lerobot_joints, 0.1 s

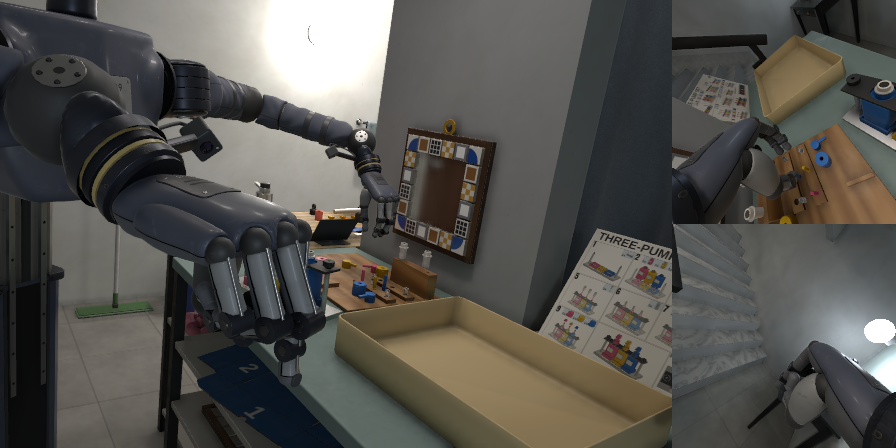R joints 94 62 -97 96 41 -40 61, 688 -332 296, 43 1 -90, 90 -1 43, 0, tips 21 44 80, 18 47 124, 6 44 75, -10 40 66, -22 39 60. L joints 99 109 -109 92 117 -55 -54, 358 584 167, 0 -1 -100, -90 44 0, 32, tips 15 -23 124, 24 -70 125, 7 -70 125, -10 -40 66, -21 -39 59. Torso joints 788. Base. Camera 839 -593 456, -43 88 -22, 88 46 12
{"right_j1.pos": 93.9, "right_j2.pos": 61.8, "right_j3.pos": -97.2, "right_j4.pos": 96.4, "right_j5.pos": 41.0, "right_j6.pos": -40.3, "right_j7.pos": 60.9, "right_grip.pos": 0, "right_thumb_x.pos": 21.1, "right_thumb_y.pos": 43.7, "right_thumb_z.pos": 80.3, "right_index_x.pos": 17.7, "right_index_y.pos": 47.0, "right_index_z.pos": 124.3, "right_middle_x.pos": 5.8, "right_middle_y.pos": 43.7, "right_middle_z.pos": 74.6, "right_ring_x.pos": -10.3, "right_ring_y.pos": 40.2, "right_ring_z.pos": 65.8, "right_little_x.pos": -22.1, "right_little_y.pos": 39.0, "right_little_z.pos": 59.7, "left_j1.pos": 98.5, "left_j2.pos": 108.8, "left_j3.pos": -108.6, "left_j4.pos": 92.3, "left_j5.pos": 116.9, "left_j6.pos": -54.6, "left_j7.pos": -54.1, "left_grip.pos": 33, "left_thumb_x.pos": 15.2, "left_thumb_y.pos": -23.1, "left_thumb_z.pos": 123.8, "left_index_x.pos": 23.6, "left_index_y.pos": -69.8, "left_index_z.pos": 125.4, "left_middle_x.pos": 6.6, "left_middle_y.pos": -70.2, "left_middle_z.pos": 124.9, "left_ring_x.pos": -9.9, "left_ring_y.pos": -40.1, "left_ring_z.pos": 65.8, "left_little_x.pos": -21.5, "left_little_y.pos": -38.5, "left_little_z.pos": 59.1, "t1.pos": 787.6, "forward.pos": 0.0, "left.pos": 0.0, "turn_left.pos": 0.0}

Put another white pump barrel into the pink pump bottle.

{"right_j1.pos": 94.1, "right_j2.pos": 61.8, "right_j3.pos": -97.2, "right_j4.pos": 96.4, "right_j5.pos": 41.2, "right_j6.pos": -40.3, "right_j7.pos": 60.7, "right_grip.pos": 0, "right_thumb_x.pos": 21.1, "right_thumb_y.pos": 43.9, "right_thumb_z.pos": 80.0, "right_index_x.pos": 17.5, "right_index_y.pos": 47.7, "right_index_z.pos": 124.8, "right_middle_x.pos": 5.8, "right_middle_y.pos": 43.7, "right_middle_z.pos": 74.6, "right_ring_x.pos": -10.3, "right_ring_y.pos": 40.2, "right_ring_z.pos": 65.7, "right_little_x.pos": -22.5, "right_little_y.pos": 38.3, "right_little_z.pos": 60.0, "left_j1.pos": 98.9, "left_j2.pos": 105.5, "left_j3.pos": -109.6, "left_j4.pos": 83.1, "left_j5.pos": 117.6, "left_j6.pos": -52.3, "left_j7.pos": -51.4, "left_grip.pos": 33, "left_thumb_x.pos": 15.1, "left_thumb_y.pos": -23.2, "left_thumb_z.pos": 123.8, "left_index_x.pos": 23.6, "left_index_y.pos": -69.6, "left_index_z.pos": 125.4, "left_middle_x.pos": 6.5, "left_middle_y.pos": -70.1, "left_middle_z.pos": 124.8, "left_ring_x.pos": -10.0, "left_ring_y.pos": -40.2, "left_ring_z.pos": 65.7, "left_little_x.pos": -21.2, "left_little_y.pos": -38.6, "left_little_z.pos": 59.1, "t1.pos": 786.7, "forward.pos": 0.0, "left.pos": 0.0, "turn_left.pos": 0.0}
